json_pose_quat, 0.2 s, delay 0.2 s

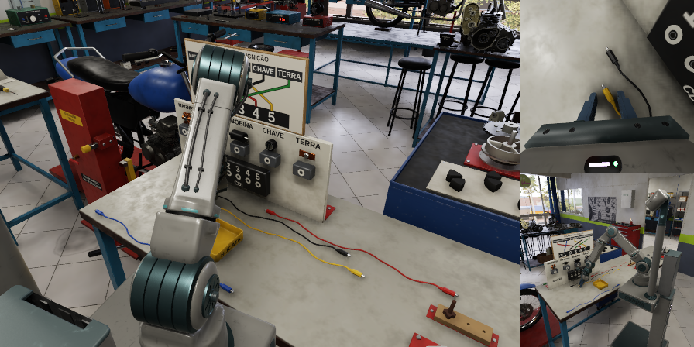R 547 270 17, 29 35 -89, 78 -62 0, 37. Base. Camera -230 -280 714, 77 35 -54, 41 -91 -1
{"arm": {"position": [0.547, 0.270, 0.017], "rotation": [0.099, -0.876, -0.422, -0.210], "gripper": 0.037}, "base": [0.000, 0.000, 0.000]}

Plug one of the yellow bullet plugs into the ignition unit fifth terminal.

{"arm": {"position": [0.549, 0.270, 0.015]}}
